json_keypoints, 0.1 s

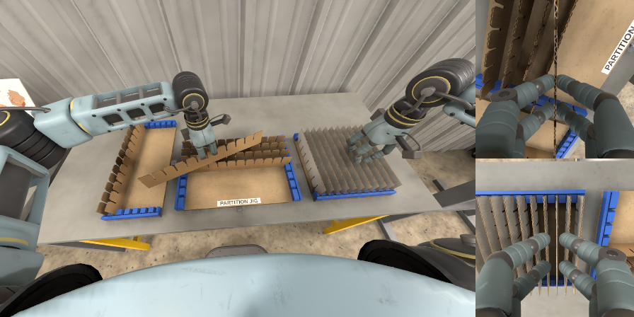R 364 -379 202, 0 0 -100, -1 100 0, 9, tips 19 -12 131, 19 13 131, -19 13 131, -19 -13 131. L 437 76 154, 0 1 -100, -93 -38 -1, 0, tips 19 7 130, 19 -6 131, -19 -6 131, -19 7 131. Base. Head -4 57. Camera 123 -6 593, 54 -4 -84, -7 -100 0
{"right": {"points": [364.3, -379.2, 321.8, 363.8, -393.1, 201.7, 363.6, -364.2, 201.8], "thumb": [18.6, -12.4, 131.4], "index": [18.6, 12.7, 131.0], "middle": [-18.6, 12.7, 131.0], "ring": [-18.6, -12.7, 131.0]}, "left": {"points": [436.6, 75.2, 273.9, 427.7, 72.3, 153.8, 446.2, 79.8, 153.9], "thumb": [18.7, 7.3, 129.9], "index": [18.6, -6.3, 130.6], "middle": [-18.6, -6.2, 130.9], "ring": [-18.6, 7.5, 130.8]}, "base": [0.0, 0.0, 0.000], "head": [-0.070, 0.997]}

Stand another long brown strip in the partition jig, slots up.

{"right": {"points": [364.4, -379.2, 321.7, 363.9, -393.1, 201.6, 363.7, -364.1, 201.8], "thumb": [18.6, -11.7, 130.9], "index": [18.6, 13.0, 130.6], "middle": [-18.6, 12.9, 130.6], "ring": [-18.6, -13.0, 130.6]}, "left": {"points": [424.1, 23.2, 272.9, 414.5, 21.3, 152.9, 434.2, 24.9, 153.0], "thumb": [18.7, -3.0, 124.8], "index": [18.6, 11.2, 121.1], "middle": [-18.6, 12.1, 120.9], "ring": [-18.6, -10.6, 121.3]}}
